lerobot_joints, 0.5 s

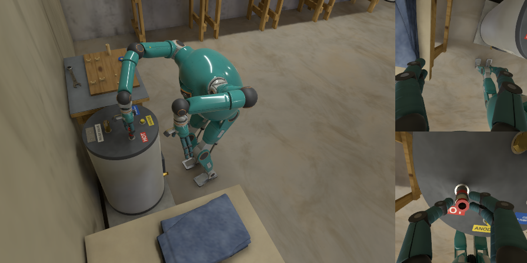R joints 142 21 -118 66 133 -66 146, 553 66 866, 1 0 -100, 2 -100 0, 29, tips 0 -23 145, 12 22 146, -12 23 146. L joints 28 127 5 99 -55 89 -72, 424 428 1029, 0 0 -100, 0 -100 0, 126, tips 0 75 145, 12 -74 147, -12 -74 147. Torso joints 380. Base. Camera 819 1160 2001, -38 -57 -73, -85 52 3
{"right_j1.pos": 141.6, "right_j2.pos": 21.5, "right_j3.pos": -118.3, "right_j4.pos": 66.1, "right_j5.pos": 132.7, "right_j6.pos": -65.7, "right_j7.pos": 146.0, "right_grip.pos": 23, "right_thumb_x.pos": 0.0, "right_thumb_y.pos": -23.4, "right_thumb_z.pos": 144.9, "right_index_x.pos": 11.5, "right_index_y.pos": 22.4, "right_index_z.pos": 145.7, "right_middle_x.pos": -11.5, "right_middle_y.pos": 22.6, "right_middle_z.pos": 146.1, "left_j1.pos": 28.3, "left_j2.pos": 126.6, "left_j3.pos": 5.2, "left_j4.pos": 99.0, "left_j5.pos": -54.9, "left_j6.pos": 89.5, "left_j7.pos": -71.6, "left_grip.pos": 100, "left_thumb_x.pos": 0.0, "left_thumb_y.pos": 75.1, "left_thumb_z.pos": 145.4, "left_index_x.pos": 11.5, "left_index_y.pos": -74.1, "left_index_z.pos": 146.5, "left_middle_x.pos": -11.5, "left_middle_y.pos": -74.1, "left_middle_z.pos": 146.5, "t1.pos": 379.6, "forward.pos": 0.0, "left.pos": 0.0, "turn_left.pos": 0.0}

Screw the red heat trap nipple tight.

{"right_j1.pos": 136.9, "right_j2.pos": 24.1, "right_j3.pos": -109.2, "right_j4.pos": 67.1, "right_j5.pos": 123.0, "right_j6.pos": -70.0, "right_j7.pos": 84.4, "right_grip.pos": 25, "right_thumb_x.pos": 0.0, "right_thumb_y.pos": -25.1, "right_thumb_z.pos": 145.9, "right_index_x.pos": 11.5, "right_index_y.pos": 24.0, "right_index_z.pos": 146.6, "right_middle_x.pos": -11.5, "right_middle_y.pos": 23.5, "right_middle_z.pos": 146.6, "left_j1.pos": 28.2, "left_j2.pos": 126.6, "left_j3.pos": 5.2, "left_j4.pos": 99.0, "left_j5.pos": -54.9, "left_j6.pos": 89.4, "left_j7.pos": -71.6, "left_grip.pos": 100, "left_thumb_x.pos": 0.0, "left_thumb_y.pos": 75.1, "left_thumb_z.pos": 145.4, "left_index_x.pos": 11.5, "left_index_y.pos": -74.1, "left_index_z.pos": 146.5, "left_middle_x.pos": -11.5, "left_middle_y.pos": -74.1, "left_middle_z.pos": 146.5, "t1.pos": 380.1, "forward.pos": -0.1, "left.pos": 0.0, "turn_left.pos": 0.0}
